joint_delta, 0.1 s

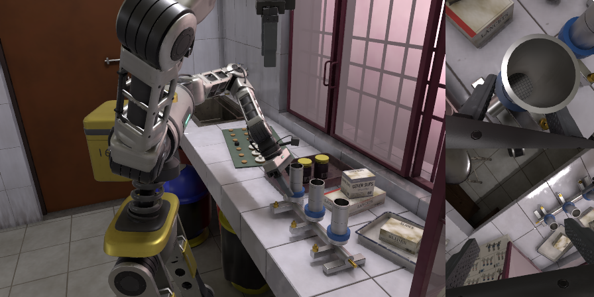R joints 160 30 -111 82 -32 115 -126, 303 -157 1396, 0 0 -100, 0 100 0, 110. L joints 93 61 -123 130 -145 46 66, 407 178 917, 50 -26 -83, -46 -89 0, 59. Torso joints 464. Base. Camera 267 -850 1506, -7 91 -40, 100 6 -4

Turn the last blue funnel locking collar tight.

L482490519506479539552493 B500500500
